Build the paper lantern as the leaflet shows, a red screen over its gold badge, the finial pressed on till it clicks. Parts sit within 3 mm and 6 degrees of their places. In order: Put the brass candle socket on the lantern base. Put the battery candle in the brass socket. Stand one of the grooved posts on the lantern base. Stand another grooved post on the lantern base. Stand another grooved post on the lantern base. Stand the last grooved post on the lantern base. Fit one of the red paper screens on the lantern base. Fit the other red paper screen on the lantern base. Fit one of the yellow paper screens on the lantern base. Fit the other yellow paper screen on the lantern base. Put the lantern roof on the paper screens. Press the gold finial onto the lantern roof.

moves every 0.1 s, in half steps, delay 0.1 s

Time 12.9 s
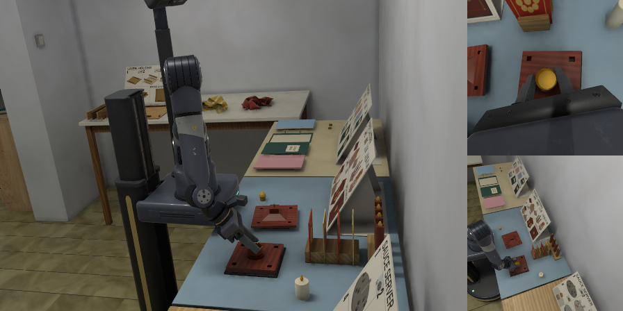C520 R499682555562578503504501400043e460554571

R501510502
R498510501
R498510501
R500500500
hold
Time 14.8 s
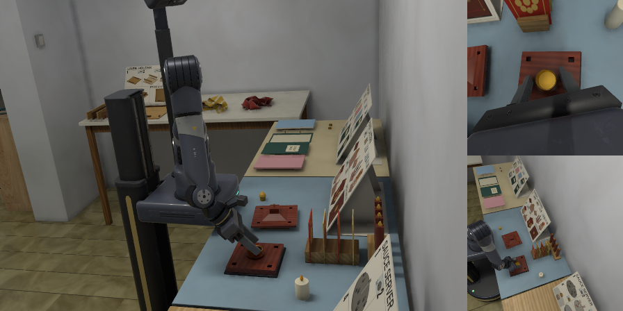C520 R499681554562578503504501400056e460553572

R542480420499518498500
R546480415499518498500
R544478416499518498500
R541476416499518498500
R541476418497518499500
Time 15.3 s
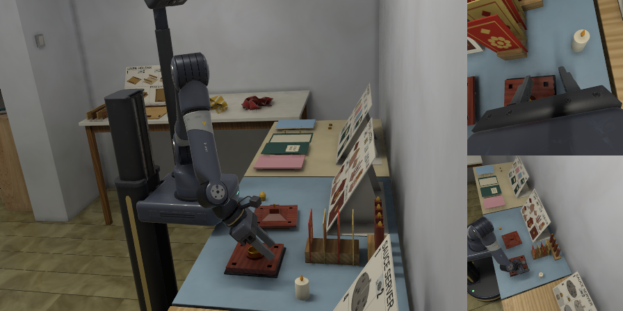C520 R509676536563578494490500400056e465553573

R540478421497520499500
R538486432499518498500
R535496445500514500500
R525504463500510500500
R517504479500506500500
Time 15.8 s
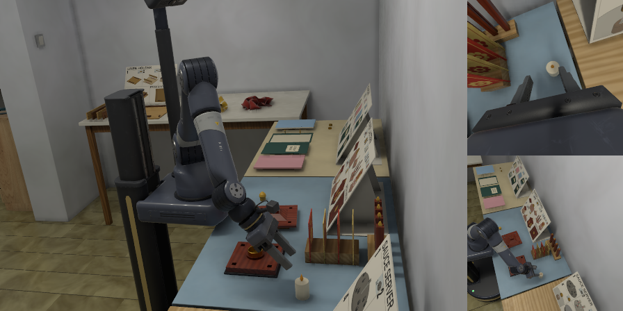C520 R521671514561578482473500404056e471556570

R509502492500504500500
R502500499
hold
hold
hold
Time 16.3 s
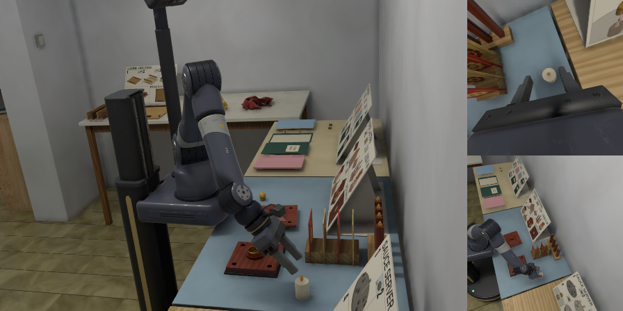C520 R523672511560578481469500405056e472558569

R511508495
R519520489
R519540489
R516554491
R509554496
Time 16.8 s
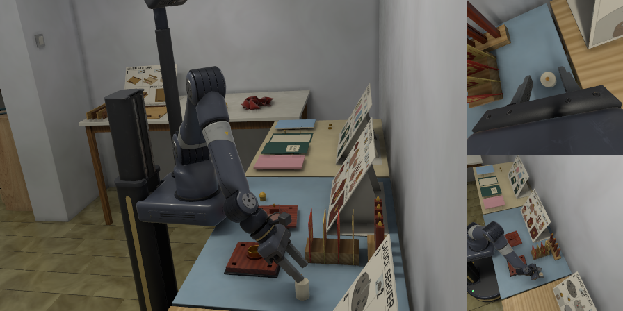C520 R527679509560578481470500405056e475562566

R503544501
R501530502
R498520501
R498510501
hold
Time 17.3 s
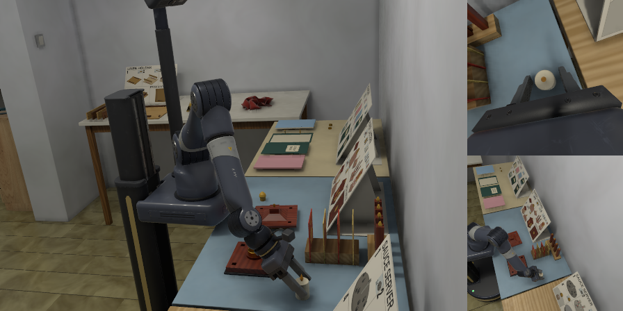C520 R528688508560578481469500405056e478569560

hold
hold
R500498500500500500460
R500498500500500500460
R499498503500500500460
R499498503500500500460
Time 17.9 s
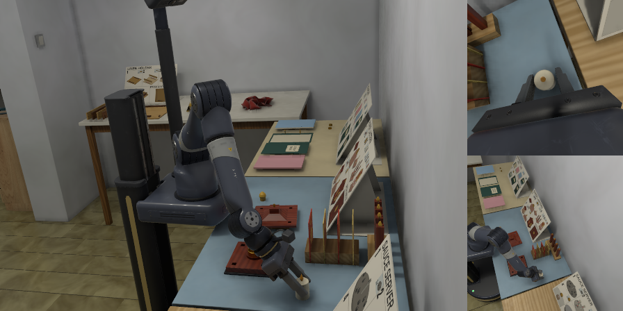C520 R528688508560578481469500405038e478570560

R498498501500500500465
hold
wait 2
R494486509500498500500
R485472517
R466464538499496498500
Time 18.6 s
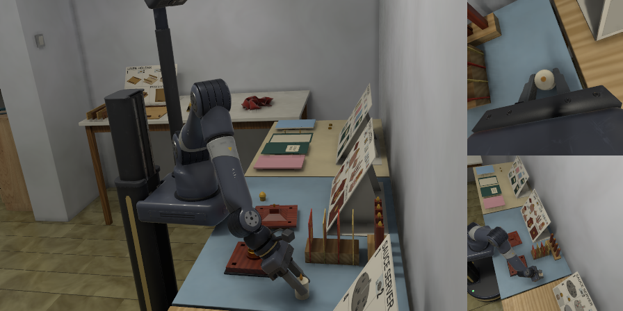C520 R527687509560578481470500405034e477569560

R450462558
R439458566498496497500
R440458568498494497500
R445468575499494498500
R450480586500494500500
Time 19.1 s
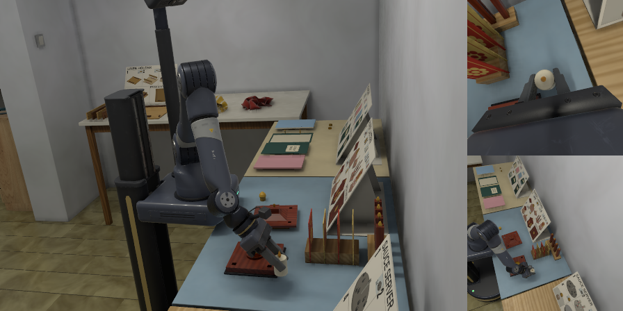C520 R514677523562576482473499404034e468556570

R454488592501492502500
R462494592501490502500
R467502583503490501500
R474508569504492502500
R482508549502494503500
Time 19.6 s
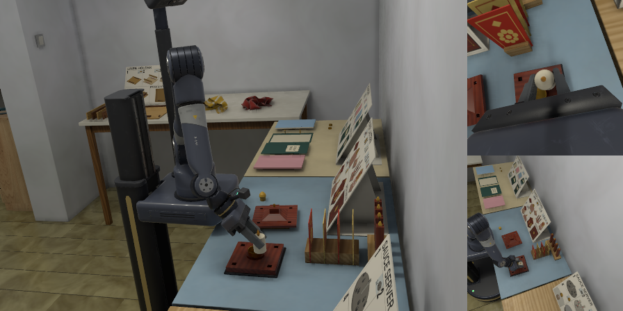C520 R503674547563576487480499402034e461548578

R488506532
R494502516
R499500506
hold
hold
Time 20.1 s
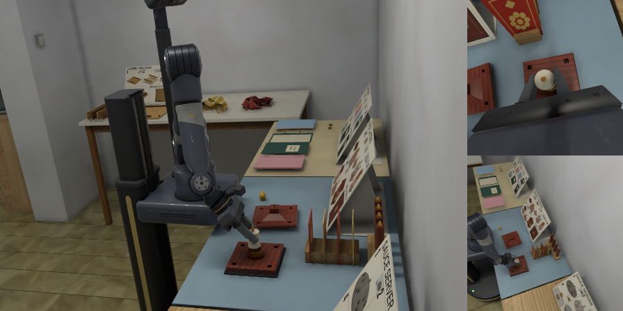C520 R500675555562577489483500401034e460547580

hold
R500500500
hold
R502500499
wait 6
R499502503
R499504503
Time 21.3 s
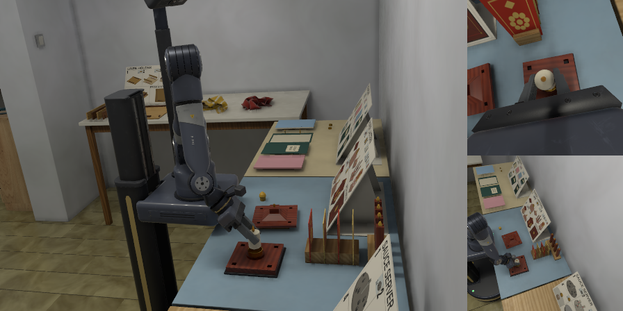C520 R500675555562577489483500401034e460547579

R498506501
R498508501
R500510500
R500510500
R500510500
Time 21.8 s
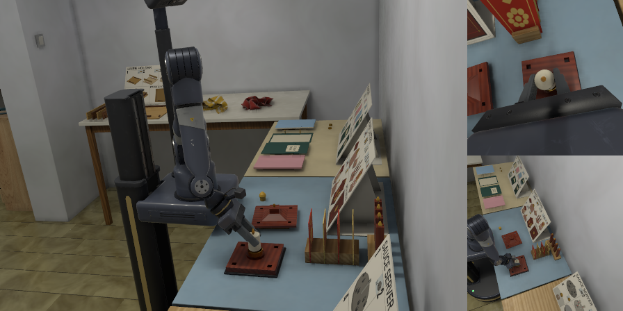C520 R500678555562577489483500401034e461549577

R501510502
R501510502
R500508500
R498508501
R498510501
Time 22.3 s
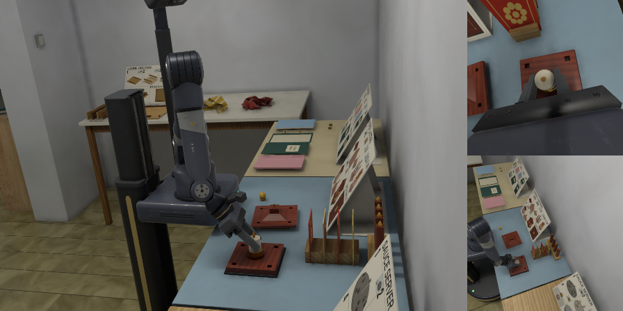C520 R500680555562577489483500401034e461551574

R500510500
R500510500
R500500500
hold
hold
hold
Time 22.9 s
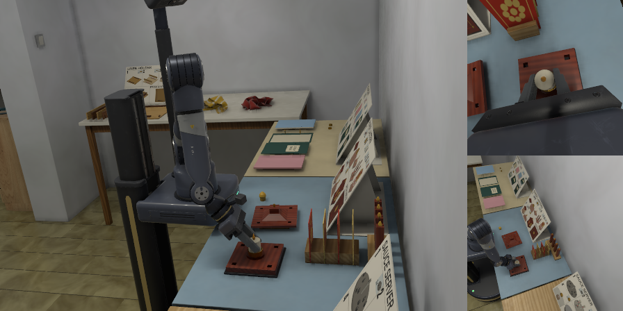C520 R500682555562577489483500401034e461553572

hold
hold
R499500503500500500514
hold
hold
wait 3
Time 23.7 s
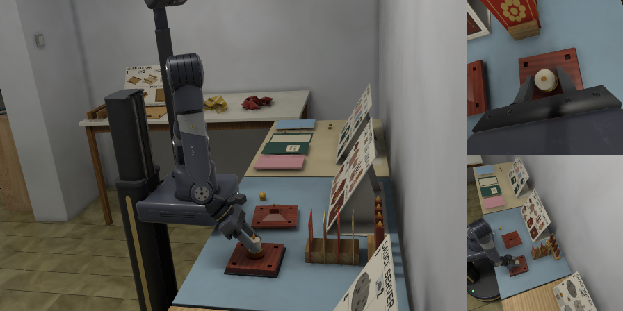C520 R500682555562578489483500401048e461553572

R500480500500498500500
R502456499
R506434498
R516422499
R545428491
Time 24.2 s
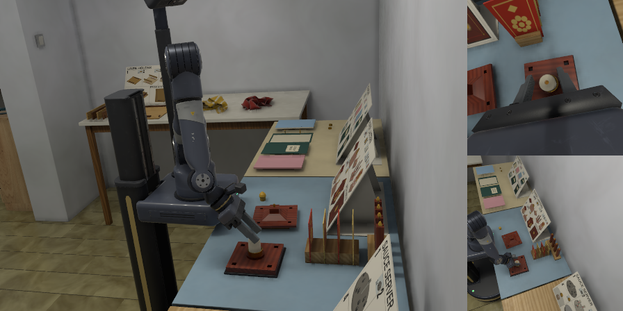C520 R501671555562578490484500401048e460546581

R576440484502498499500
R594450481
R597454479
R597460479500502500500
R598468481
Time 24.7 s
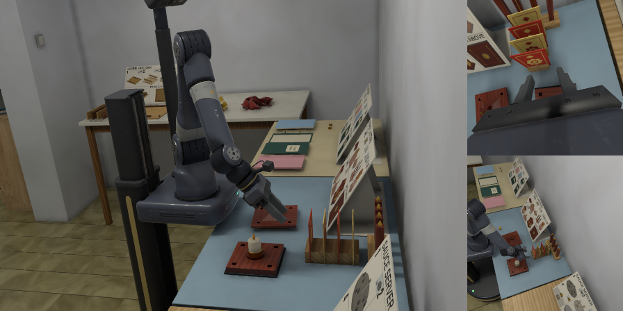C520 R523656550562578491485500401048e466540596

R603480480501502502500
R606488481501504502500
R604492482501506502500
R602494483500506500500
R605492483499506498500
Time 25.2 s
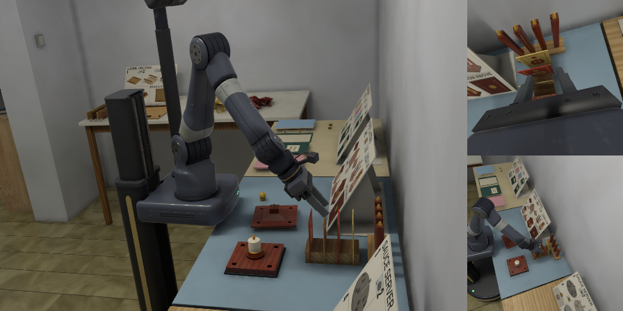C520 R551652544560579489481501402048e478543595

R602488483499506498500
R590486486499506498500
R580488489499506496500
R555490491
R533494494499502498500
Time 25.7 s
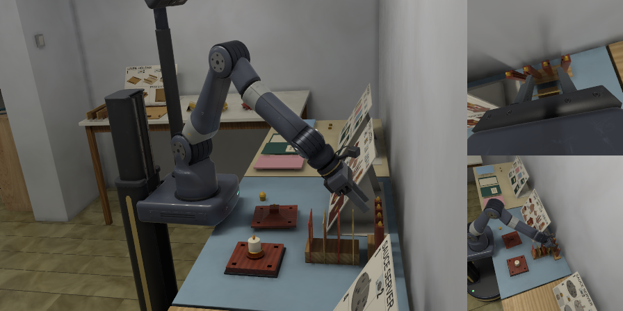C520 R577650540561578486477500403048e491550593

R513496498
R503498501
hold
hold
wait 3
R496498501
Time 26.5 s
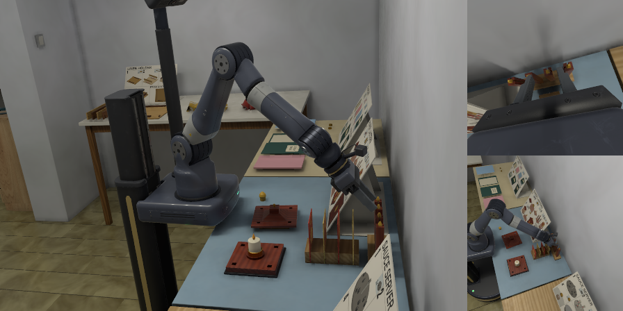C520 R580649540561578485476500403048e494551592

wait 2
R498498501
hold
R500500500500500500487
R509508496
R519518492
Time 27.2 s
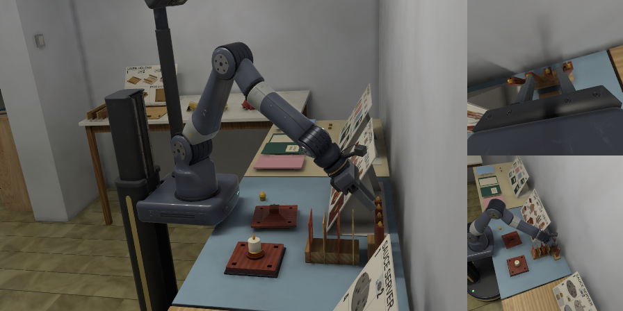C520 R580649540561578485476500403042e494551592

R522534492501502497500
R517548493
R509546496
R502538499
R498528501
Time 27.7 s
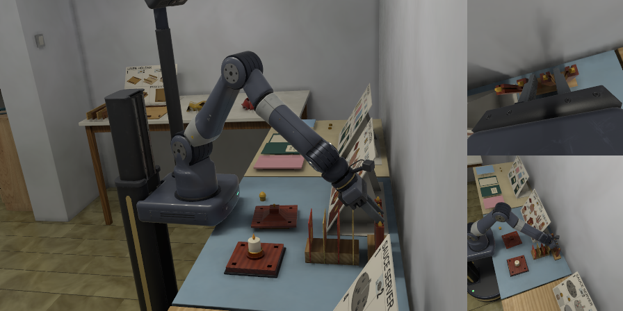C520 R584660538562577485475501403035e500557588

R498520501
R498510501
hold
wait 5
R498496501500500500465
hold
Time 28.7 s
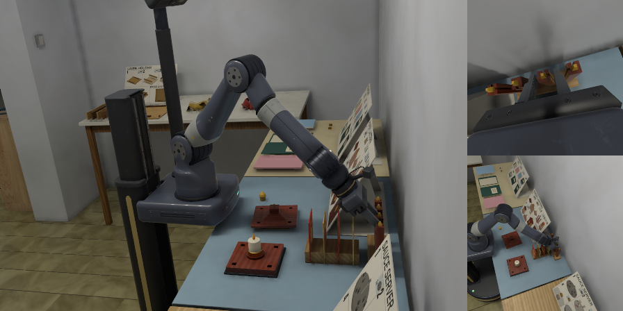C520 R584664538562577484475500403035e502560587

hold
hold
hold
hold
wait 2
R498480501
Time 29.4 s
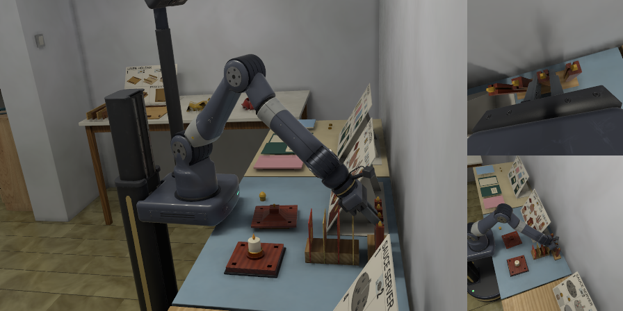C520 R584664538562577484475500403019e502560587

R497458499
R493430500499500498500
R485408503498500497500
R474398508497500495500
R466400511497500492500
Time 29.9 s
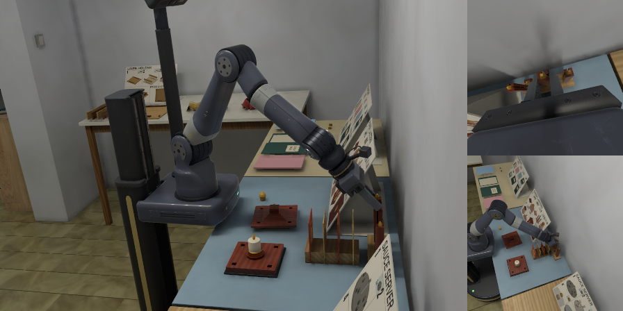C520 R582647538563576483475500403019e496553591

R455406516497498492500
R443416523497496492500
R429430527
R417448531501496497500
R408470532501494502500
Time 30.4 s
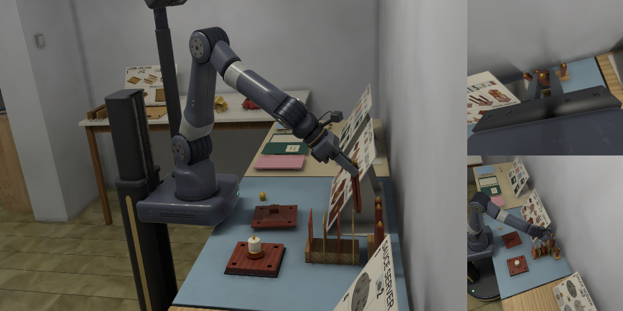C520 R569626543568571483477499403019e478540604

R401486532502494503500
R399502533502496503500
R400514535503496505500
R403524535
R403530535501498504500
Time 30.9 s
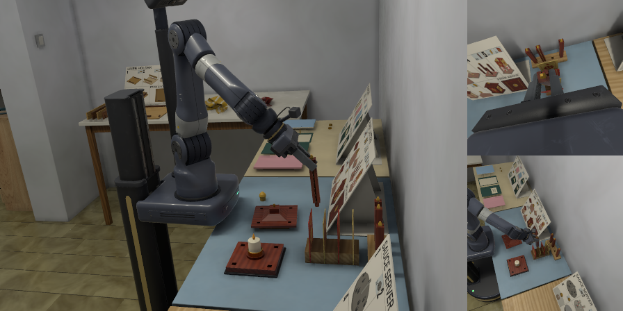C520 R540623553567573487481500402019e461533616

R405538534501498504500
R408544532
R412550531502500503500
R416554534503502505500
R418558532
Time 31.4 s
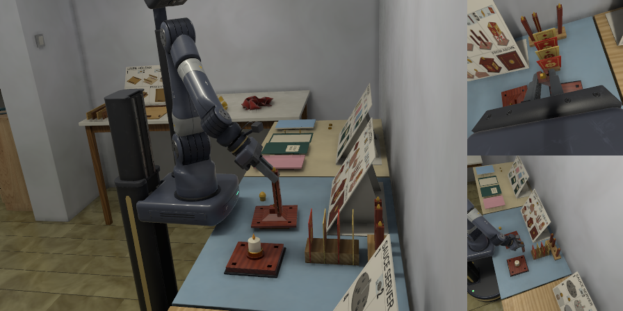C520 R518633562566574488482501402019e454532625

R418560530502504503500
R419564524502506503500
R423564519499508503500
R439558510498508504500
R456550506499508506500
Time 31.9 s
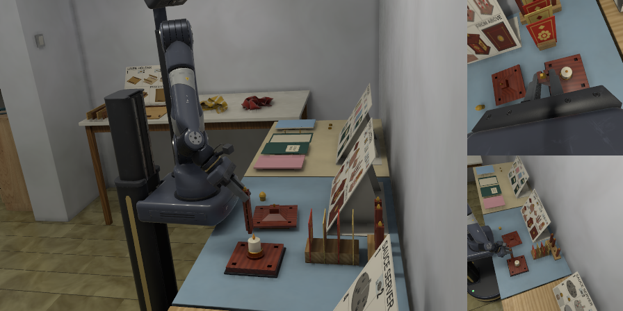C520 R494651570563576485476501403019e453532621

R475538503
R489524502
hold
R500502500
hold
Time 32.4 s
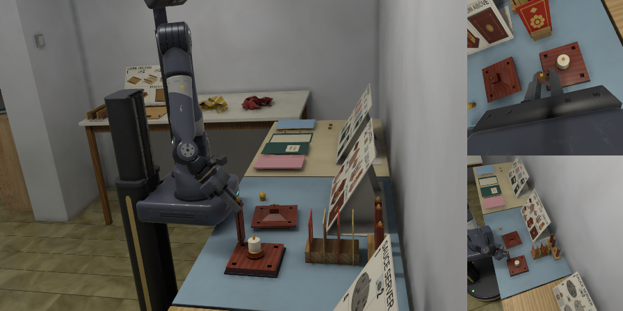C520 R489658571561577484474500403019e452534611

hold
hold
R500500500
R502502499
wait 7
R502502499
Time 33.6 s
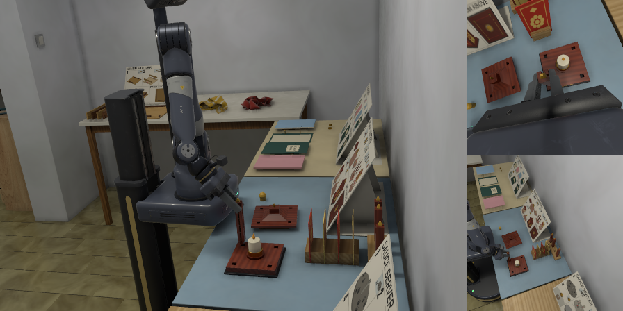C520 R489658571561577484474500403019e452534611

R502506499
R500508500
R501510502
R501510502
R500510500
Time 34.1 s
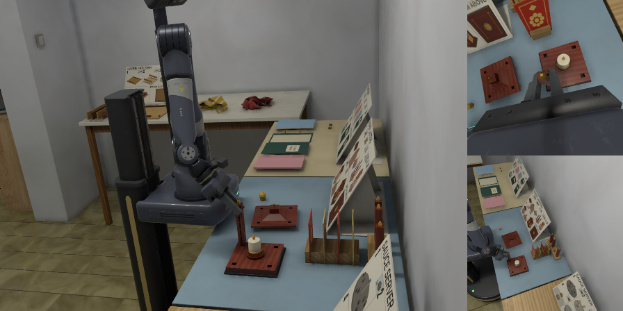C520 R490660571561577484474500403019e453535608

R500510500
R500510500
R500508500
R500510500
R500510500
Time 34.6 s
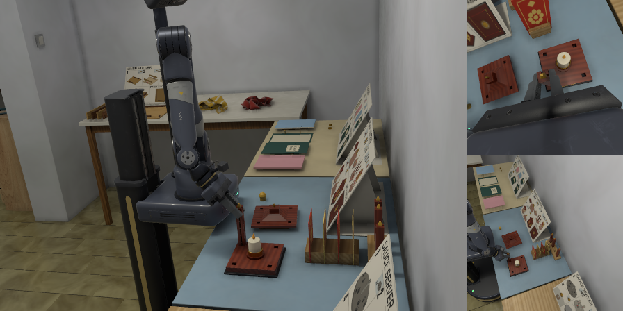C520 R490663571561577484474500403019e453536603

R500500500
hold
hold
hold
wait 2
R500500500500500500516
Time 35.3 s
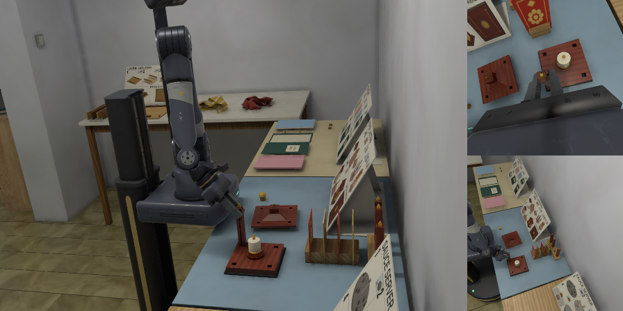C520 R490663571561577484474500403019e453536603

hold
hold
hold
hold
hold
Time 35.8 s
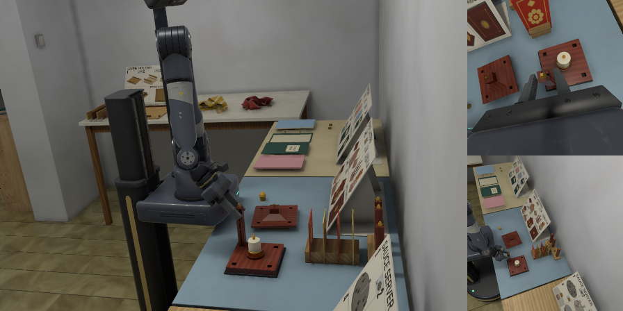C520 R490663571561577484474500403035e453536603

hold
hold
R500486500
R500470500
R500452500
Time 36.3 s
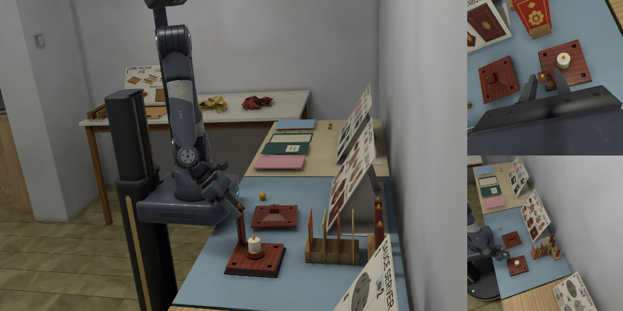C520 R490661571561577484474500403035e453535605

R507442500
R541450489498496501500
R578468475499492503500
R598482469
R604488467501496502500
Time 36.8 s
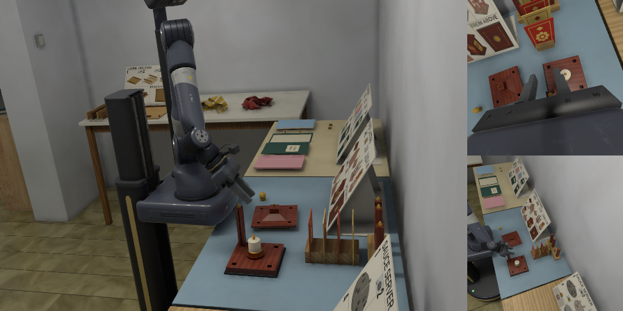C520 R501649567561578485477499403035e454532621

R606492471501496502500
R607494472
R607496475
R608498477500500500500
R609500478500502500500
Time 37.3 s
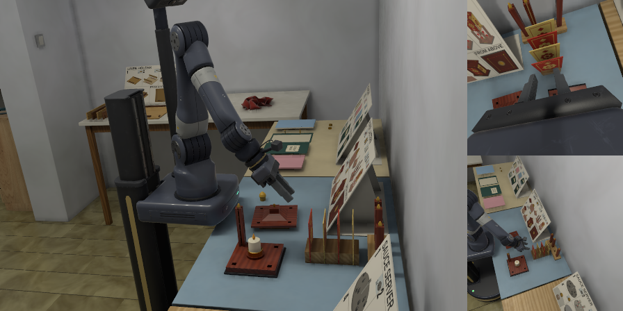C520 R530647560560579487479500402035e463535612

R607500479
R608502481
R608504481499502498500
R608506481501504497500
R605508483501504497500
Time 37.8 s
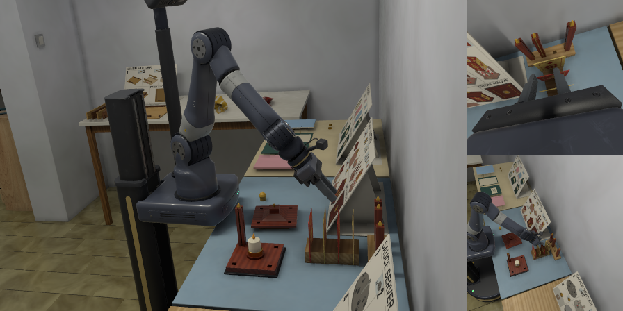C520 R559648554560579486477499403035e479540603

R596508485499504496500
R583506486
R558504492498502497500
R535502495
R515500497
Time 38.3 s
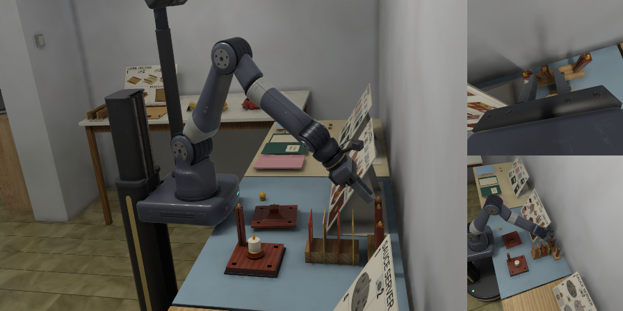C520 R581650551561577484475499403035e493548598

hold
hold
hold
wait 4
R496498501
hold
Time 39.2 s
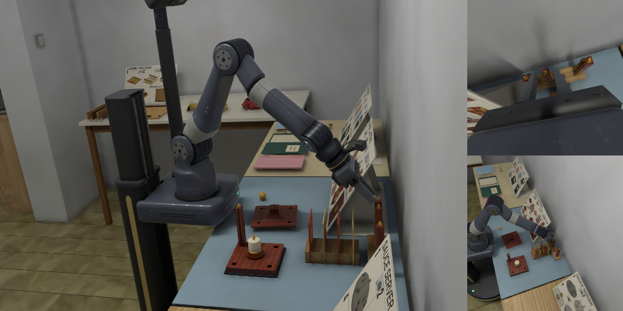C520 R583650550561577483475499403035e495549598

hold
hold
R511508498
R519518496
R520536498
R516544499502500499500
